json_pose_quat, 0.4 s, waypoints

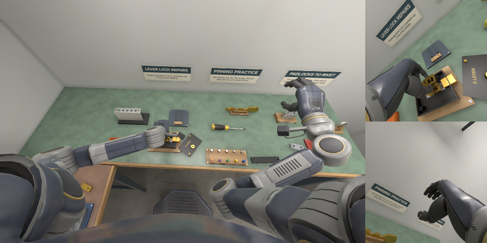R 478 -357 355, 77 -4 -64, 64 -3 77, 50, tips 15 14 124, 21 79 126, 4 79 125, -12 80 122, -28 82 109. L 442 109 61, 4 0 -100, -100 -1 -4, 12, tips 15 -27 124, 15 -65 125, 6 -44 66, -10 -41 59, -22 -41 53. Base. Head 3 58. Camera 101 5 739, 53 3 -85, 5 -100 0
{"right": {"position": [0.478, -0.357, 0.355], "rotation": [0.308, 0.657, 0.623, 0.290], "gripper": 0.050, "thumb": [0.015, 0.014, 0.124], "index": [0.021, 0.079, 0.126], "middle": [0.004, 0.079, 0.125], "ring": [-0.012, 0.080, 0.122], "little": [-0.028, 0.082, 0.109]}, "left": {"position": [0.442, 0.109, 0.061], "rotation": [0.011, -0.710, 0.704, -0.014], "gripper": 0.012, "thumb": [0.015, -0.027, 0.124], "index": [0.015, -0.065, 0.125], "middle": [0.006, -0.044, 0.066], "ring": [-0.010, -0.041, 0.059], "little": [-0.022, -0.041, 0.053]}, "base": [0.000, 0.000, 0.000], "head": [0.055, 1.012]}

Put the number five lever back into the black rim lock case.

{"right": {"position": [0.479, -0.358, 0.354], "rotation": [0.308, 0.658, 0.623, 0.290], "index": [0.021, 0.080, 0.126], "little": [-0.027, 0.082, 0.109]}, "left": {"position": [0.423, 0.118, 0.054], "rotation": [0.008, -0.713, 0.701, -0.010], "gripper": 0.000, "thumb": [0.016, -0.034, 0.123], "index": [0.016, -0.059, 0.124], "little": [-0.021, -0.040, 0.054]}}
